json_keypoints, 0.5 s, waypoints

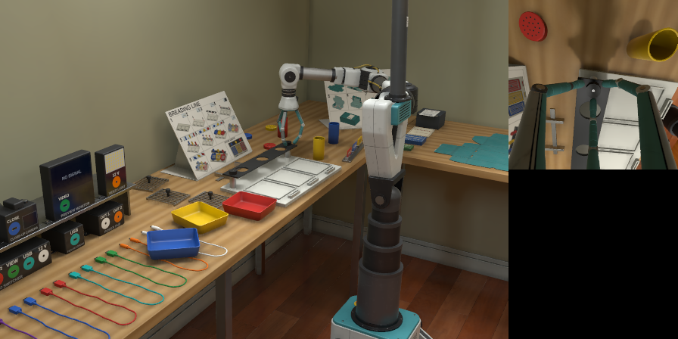R 553 -272 938, -1 0 -100, -92 39 1, 41, tips 0 -27 199, 23 14 199, -23 13 199. Base. Camera -685 2014 1794, 49 -80 -35, -85 -53 0
{"arm": {"points": [553.9, -271.9, 1058.1, 580.8, -283.6, 937.9, 525.1, -259.7, 938.4], "thumb": [0.0, -26.9, 199.4], "index": [22.9, 13.6, 199.5], "middle": [-23.2, 13.3, 199.4]}, "base": [0.0, 0.0, 0.000]}

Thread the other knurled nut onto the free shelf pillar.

{"arm": {"points": [554.4, -271.5, 1057.9, 571.7, -247.2, 937.9, 535.3, -295.4, 938.0], "index": [23.0, 13.6, 199.4], "middle": [-22.5, 13.3, 199.6]}, "base": [0.0, -0.1, 0.000]}
